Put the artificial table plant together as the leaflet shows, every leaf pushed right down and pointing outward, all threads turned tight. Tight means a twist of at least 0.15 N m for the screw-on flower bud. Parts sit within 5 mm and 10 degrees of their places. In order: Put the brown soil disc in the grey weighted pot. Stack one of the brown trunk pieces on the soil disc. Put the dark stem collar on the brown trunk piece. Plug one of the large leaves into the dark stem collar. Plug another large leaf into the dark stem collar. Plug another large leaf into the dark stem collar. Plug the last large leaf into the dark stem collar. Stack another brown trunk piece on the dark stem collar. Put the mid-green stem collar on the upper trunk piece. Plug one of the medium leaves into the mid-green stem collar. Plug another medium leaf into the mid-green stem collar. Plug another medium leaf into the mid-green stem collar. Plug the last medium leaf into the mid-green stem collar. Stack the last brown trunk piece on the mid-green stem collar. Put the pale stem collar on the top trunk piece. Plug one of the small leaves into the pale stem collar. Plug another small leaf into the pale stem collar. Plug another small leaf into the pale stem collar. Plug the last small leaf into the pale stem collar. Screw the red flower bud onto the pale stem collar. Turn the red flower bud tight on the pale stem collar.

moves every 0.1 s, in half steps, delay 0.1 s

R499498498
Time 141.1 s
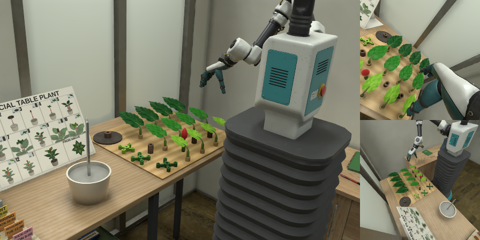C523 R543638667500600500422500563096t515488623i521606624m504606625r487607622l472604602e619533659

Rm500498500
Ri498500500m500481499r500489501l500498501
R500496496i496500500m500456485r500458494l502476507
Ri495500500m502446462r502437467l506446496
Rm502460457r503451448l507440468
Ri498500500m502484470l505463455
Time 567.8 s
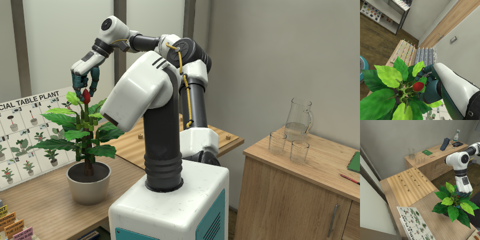C523 R431608544499600501419499441010t501530625i530565625m507545569r490541562l478540556e509566510

Rt505510499i496491498
Rt509510499i494490497
Rt509507500i495494498
R501496494t509506499
Rt510506499i495495498
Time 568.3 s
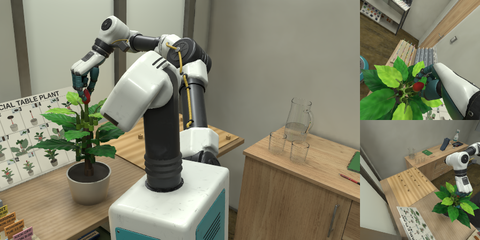C523 R431608544499600501419499441002t501535624i528560625m507545569r490541562l478540556e509566510

Rt511506498i494495497
Rt512507498i493495497
Rt512508497i493494497
Rt512509497i494492497
Rt511510497i496491498
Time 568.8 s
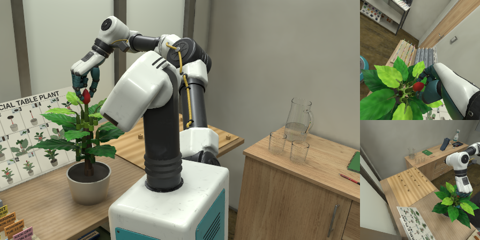C523 R431608544499600501419499441010t509530624i520565625m507545569r490541562l478540556e509566510

Rt509511497
Rt504500500i498501500
Rt502497500i498503500
Rt501496500i499504500
Rt496498500i504502500
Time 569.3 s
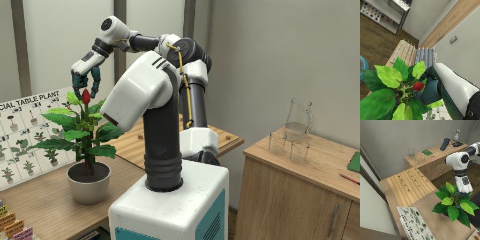C523 R431608544499600501419499441014t516527624i515568625m507545569r490541562l478540556e509566510

Rt489501500i511499500
Rt484506500i514495500
Rt486508499i513493499
Rt494508499i505492499
Rt503509499i498491498
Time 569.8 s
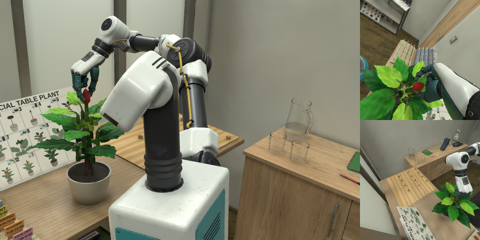C523 R431608544499600501419499441010t500530624i530565625m507545569r490541562l478540556e509566510

Rt508510499i494490498
Rt510507500
Ri496494499
Rt509506499i495494498
Rt510507498i494495497
